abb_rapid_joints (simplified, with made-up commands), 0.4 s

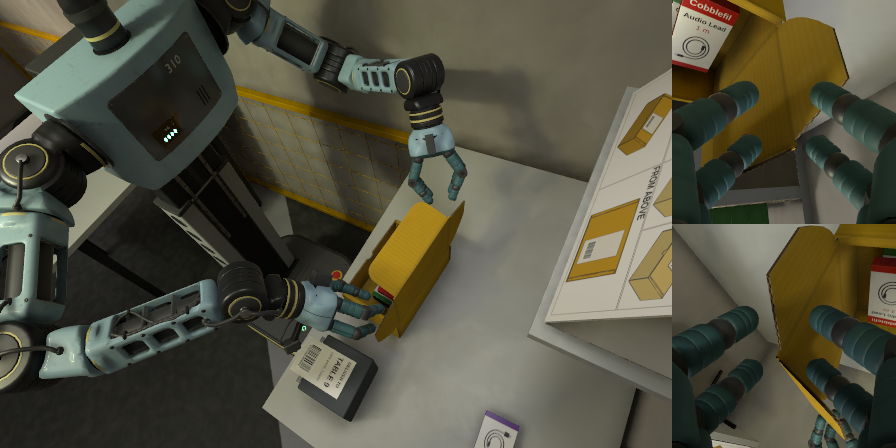R joints 65 56 -80 110 56 -42 -105, 559 -130 218, 56 42 -71, -83 34 -45, 28, tips 19 -22 131, 19 22 131, -19 22 131, -19 -22 131. L joints 29 25 -20 98 50 -83 -125, 568 148 212, 38 -45 -81, 85 51 12, 28, tips 19 22 131, 19 -22 131, -19 -22 131, -19 22 131. Torso joints 797. Base. Camera 757 -277 854, -44 36 -82, 83 52 -22
T_ROB_R: MoveAbsJ [64.9,56.3,-80.4,109.9,55.8,-41.8,-104.8], v10, fine, tool0;
T_ROB_R: g_MoveTo 27.7;
T_ROB_R: Set_thumb [18.5,-21.8,130.6];
T_ROB_R: Set_index [18.6,22.1,130.9];
T_ROB_R: Set_middle [-18.6,22.1,131.0];
T_ROB_R: Set_ring [-18.6,-21.5,131.0];
T_ROB_L: MoveAbsJ [29.2,25.4,-19.6,97.8,50.2,-83.3,-125.4], v10, fine, tool0;
T_ROB_L: g_MoveTo 28.3;
T_ROB_L: Set_thumb [18.5,22.5,131.5];
T_ROB_L: Set_index [18.6,-22.0,131.3];
T_ROB_L: Set_middle [-18.6,-21.8,131.2];
T_ROB_L: Set_ring [-18.6,22.0,130.9];
Set_torso [797.5];
Set_base [0.0,0.0,0.0];

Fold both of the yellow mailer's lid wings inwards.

T_ROB_R: MoveAbsJ [66.1,54.9,-80.1,102.0,71.0,-37.2,-116.4], v80, fine, tool0;
T_ROB_R: g_MoveTo 27.6;
T_ROB_R: Set_index [18.6,22.1,131.0];
T_ROB_R: Set_middle [-18.6,21.2,130.9];
T_ROB_R: Set_ring [-18.6,-21.4,131.1];
T_ROB_L: MoveAbsJ [32.3,26.3,-19.3,88.0,61.0,-72.9,-156.7], v100, fine, tool0;
T_ROB_L: g_MoveTo 28.0;
T_ROB_L: Set_thumb [18.5,22.7,130.7];
T_ROB_L: Set_index [18.6,-22.3,130.9];
T_ROB_L: Set_middle [-18.6,-22.2,130.8];
Set_base [-0.1,-0.1,0.0];
